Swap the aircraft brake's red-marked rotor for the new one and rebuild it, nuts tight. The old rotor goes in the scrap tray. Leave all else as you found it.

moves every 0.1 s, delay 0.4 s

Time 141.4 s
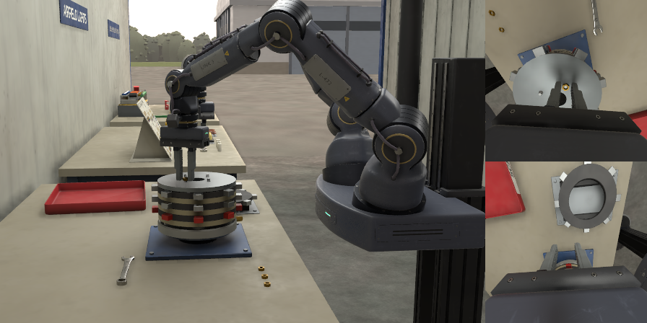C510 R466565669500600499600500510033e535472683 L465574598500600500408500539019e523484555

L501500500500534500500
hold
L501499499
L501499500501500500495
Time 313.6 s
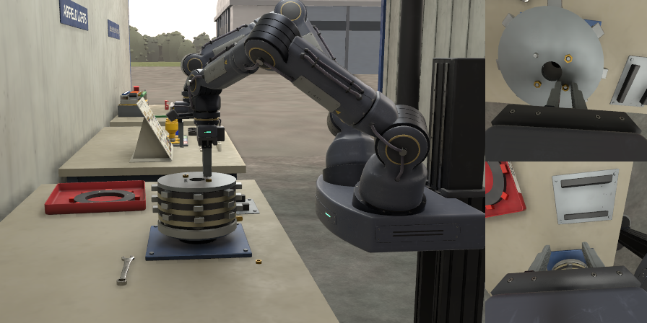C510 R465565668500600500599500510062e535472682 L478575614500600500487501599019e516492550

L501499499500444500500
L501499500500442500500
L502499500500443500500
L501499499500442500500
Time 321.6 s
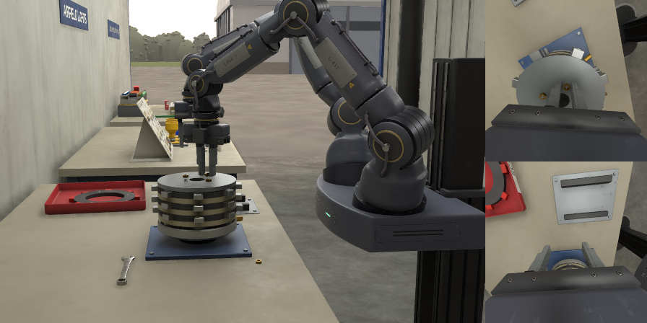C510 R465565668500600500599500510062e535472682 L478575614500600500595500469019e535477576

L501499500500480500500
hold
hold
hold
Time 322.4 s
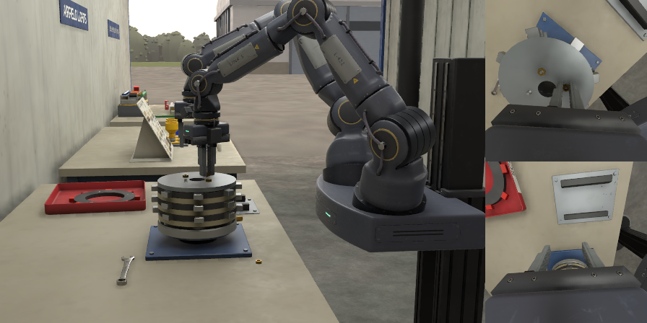C510 R465565668500600500599500510062e535472682 L478575614500600500581500559013e540477586

hold
L501499498500500500500
hold
hold
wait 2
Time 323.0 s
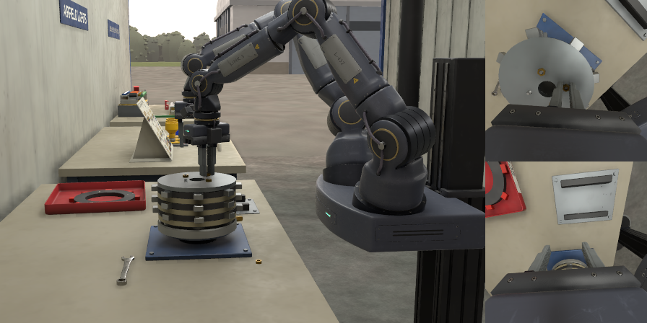C510 R465565668500600500599500510062e535472682 L478575614500600500581500559012e540477586

L501499498499524500500
L501499498499549500500
L501499498500558500500
L501499498500558500500
L500499498500557500500
L500499498500557500500
L499499498500559500500
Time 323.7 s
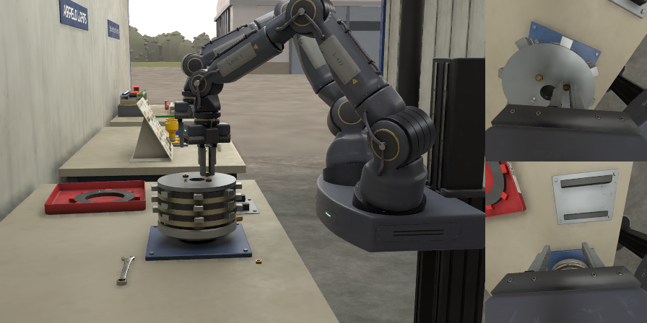C510 R465565668500600500599500510062e535472682 L478575614500600500596500527012e539477583

L499499498500557500500
L499499499501556501500e487506481
L498499499501558501500
L498499499501557501500
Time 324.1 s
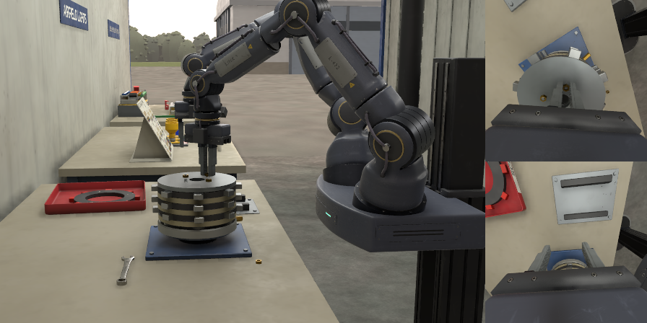C510 R465565668500600500599500510062e535472682 L478575614500600500582500443012e534477575

L498499500500559501500
L498499500500558501500
L498499501501557501500
L499499501501557501500
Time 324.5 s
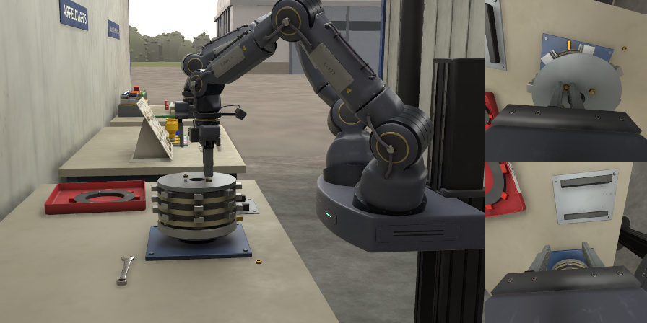C510 R465565668500600500599500510062e535472682 L478575614501600500511500401012e529479567

L499499501501558501500
L499499501501558500500
L499499502501557500500
L500499502501557501500
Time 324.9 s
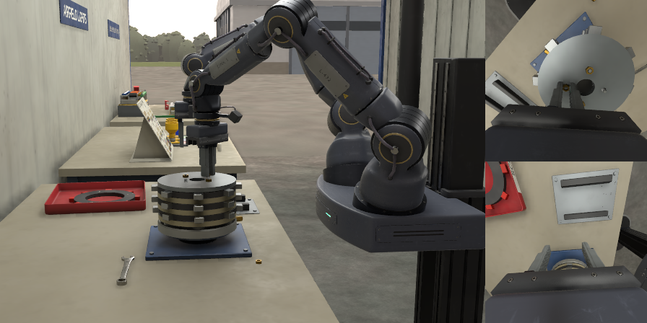C510 R465565668500600500599500510062e535472682 L478575613501600499430500428012e525482561

L500499502501558501500
L501499502501558500500
L501499501501558500500
L501499501501557500500e489515488
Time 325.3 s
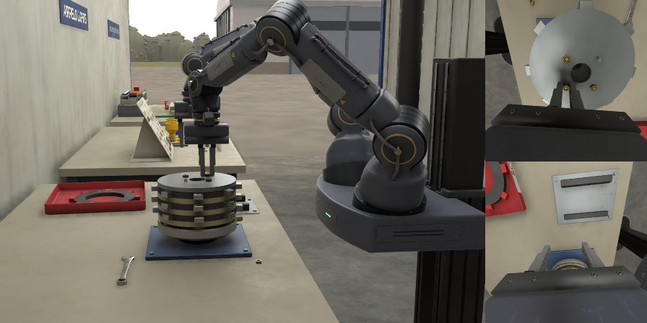C510 R465565668500600500599500510062e535472682 L478575613501600499400501507012e521486556

L501499501501553500510
L502499501501533500507
hold
hold
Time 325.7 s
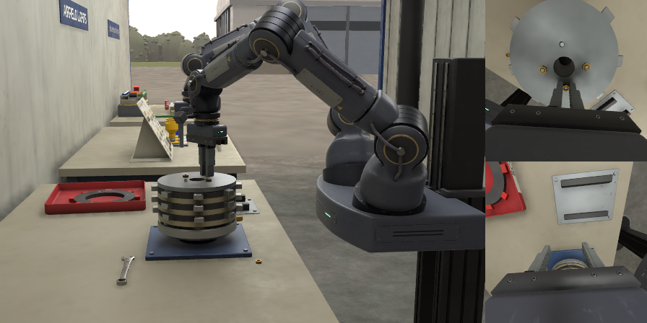C510 R465565668500600500599500510062e535472682 L477575613500600499442501582012e518490552

L500500499500496500500
L500500499500476500500
L501499499500454500500
L502499499500444500500
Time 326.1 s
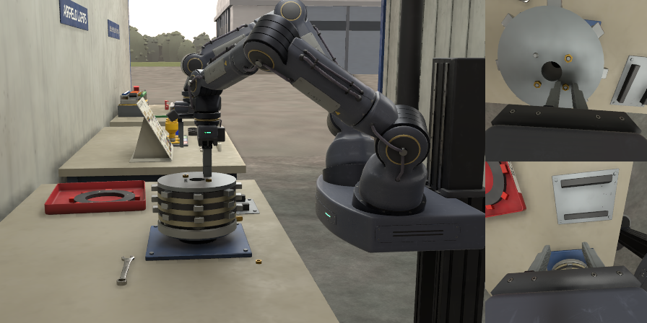C510 R465565668500600500599500510062e535472682 L478575614500600500490500599022e515493549

L502499499500442500500
L501499500500442500500
L501499499500442500500
L501500499500444500500
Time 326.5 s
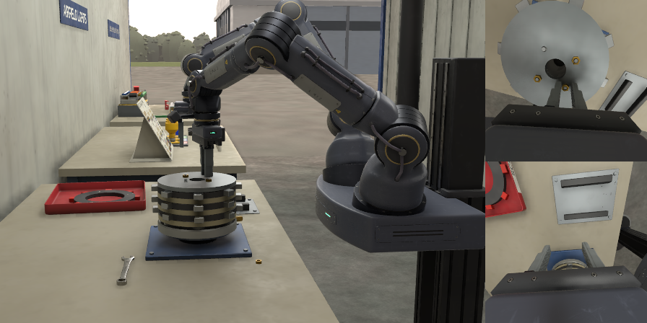C510 R465565668500600500599500510062e535472682 L477575614500600500456500590019e517491551

L501499499500443500500
L501499500500442500500
L502499500500443500500e507494510
L501499499500442501500
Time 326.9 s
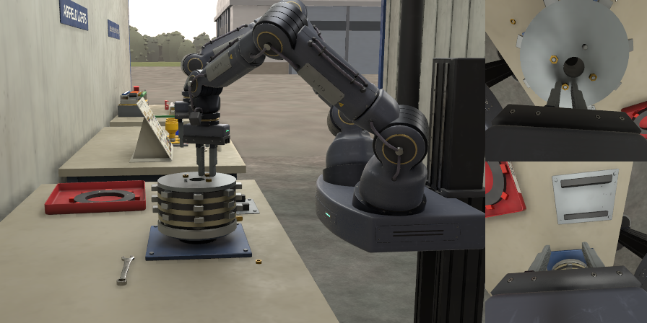C510 R465565668500600500599500510062e535472682 L478575614500600500403500523019e521486555

L501499498500442500500
L501499499500444500500
L501499499500443500500
L501499500500444500500
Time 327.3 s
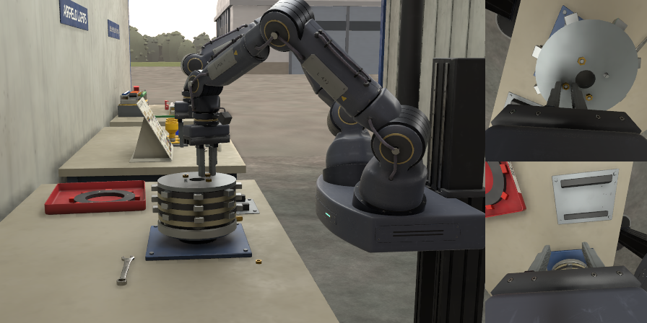C510 R465565668500600500599500510062e535472682 L478575614501600500419501441019e524483561

L501500499500443500500
L501500499500444500500
L502499499500444500500
L501499499500442501500
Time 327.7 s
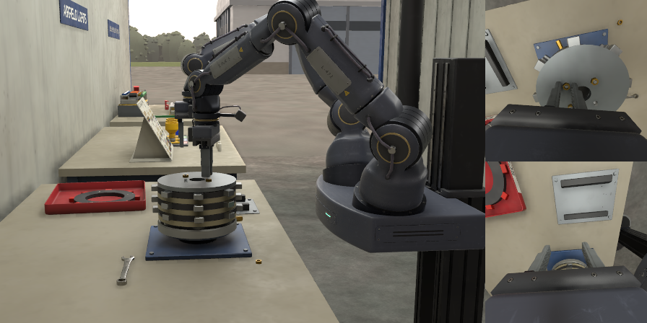C510 R465565668500600500599500510062e535472682 L478575614500600500494500400019e529479566

L501499499500442500500
L501499499500442500500
L501499499500442500500
L502500499500443500500
